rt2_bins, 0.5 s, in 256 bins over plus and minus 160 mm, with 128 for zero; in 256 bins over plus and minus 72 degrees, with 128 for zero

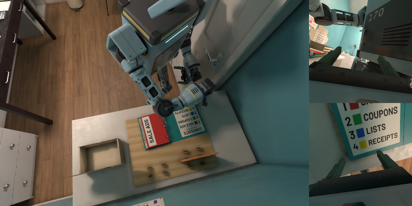R 391 -28 863, 0 -23 -97, -48 -86 20, 95. L 170 34 920, -41 -77 50, -84 53 13, 110. Base. Camera 445 -497 1795, -25 27 -93, 70 72 2

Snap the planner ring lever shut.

0 124 121 113 128 129 129 35 128 128 128 128 128 128 0 128 128 128
